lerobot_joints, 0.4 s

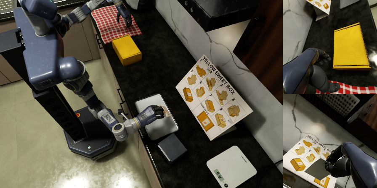R joints 49 14 27 104 82 -80 -64, 409 -477 191, 83 3 -55, 55 2 83, 0, tips 15 42 123, 21 52 125, 4 53 125, -12 46 121, -28 50 109. L joints 47 72 -51 67 82 -100 -50, 541 297 173, -10 9 -99, -43 89 12, 70, tips 15 -4 124, 21 -89 126, 4 -89 125, -13 -89 122, -27 -91 108. Torso joints 598. Base. Camera 114 -841 1067, 25 48 -84, 89 -46 0
{"right_j1.pos": 49.5, "right_j2.pos": 13.6, "right_j3.pos": 26.5, "right_j4.pos": 103.9, "right_j5.pos": 82.3, "right_j6.pos": -79.7, "right_j7.pos": -64.0, "right_grip.pos": 0, "right_thumb_x.pos": 15.4, "right_thumb_y.pos": 41.9, "right_thumb_z.pos": 123.3, "right_index_x.pos": 21.3, "right_index_y.pos": 52.1, "right_index_z.pos": 125.2, "right_middle_x.pos": 4.5, "right_middle_y.pos": 52.8, "right_middle_z.pos": 124.8, "right_ring_x.pos": -11.9, "right_ring_y.pos": 46.5, "right_ring_z.pos": 120.6, "right_little_x.pos": -28.0, "right_little_y.pos": 49.6, "right_little_z.pos": 109.4, "left_j1.pos": 47.2, "left_j2.pos": 72.1, "left_j3.pos": -51.2, "left_j4.pos": 66.7, "left_j5.pos": 82.3, "left_j6.pos": -99.6, "left_j7.pos": -49.7, "left_grip.pos": 73, "left_thumb_x.pos": 15.2, "left_thumb_y.pos": -4.4, "left_thumb_z.pos": 124.5, "left_index_x.pos": 20.6, "left_index_y.pos": -89.1, "left_index_z.pos": 125.6, "left_middle_x.pos": 4.3, "left_middle_y.pos": -89.4, "left_middle_z.pos": 125.1, "left_ring_x.pos": -12.7, "left_ring_y.pos": -89.4, "left_ring_z.pos": 121.8, "left_little_x.pos": -27.4, "left_little_y.pos": -91.4, "left_little_z.pos": 108.3, "t1.pos": 597.8, "forward.pos": 0.0, "left.pos": 0.0, "turn_left.pos": 0.0}

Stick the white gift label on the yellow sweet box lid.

{"right_j1.pos": 36.6, "right_j2.pos": 1.1, "right_j3.pos": 18.5, "right_j4.pos": 118.0, "right_j5.pos": 72.2, "right_j6.pos": -59.6, "right_j7.pos": -56.3, "right_grip.pos": 0, "right_thumb_x.pos": 16.3, "right_thumb_y.pos": 55.5, "right_thumb_z.pos": 117.9, "right_index_x.pos": 20.1, "right_index_y.pos": 43.5, "right_index_z.pos": 121.8, "right_middle_x.pos": 4.3, "right_middle_y.pos": 48.5, "right_middle_z.pos": 122.9, "right_ring_x.pos": -11.8, "right_ring_y.pos": 46.9, "right_ring_z.pos": 120.8, "right_little_x.pos": -27.9, "right_little_y.pos": 49.6, "right_little_z.pos": 109.4, "left_j1.pos": 47.2, "left_j2.pos": 72.1, "left_j3.pos": -51.2, "left_j4.pos": 66.7, "left_j5.pos": 82.3, "left_j6.pos": -99.6, "left_j7.pos": -49.7, "left_grip.pos": 73, "left_thumb_x.pos": 15.2, "left_thumb_y.pos": -4.6, "left_thumb_z.pos": 124.5, "left_index_x.pos": 20.7, "left_index_y.pos": -89.0, "left_index_z.pos": 125.6, "left_middle_x.pos": 4.3, "left_middle_y.pos": -89.3, "left_middle_z.pos": 125.1, "left_ring_x.pos": -12.6, "left_ring_y.pos": -89.6, "left_ring_z.pos": 121.8, "left_little_x.pos": -27.8, "left_little_y.pos": -91.0, "left_little_z.pos": 108.1, "t1.pos": 597.8, "forward.pos": 0.0, "left.pos": 0.1, "turn_left.pos": 0.0}
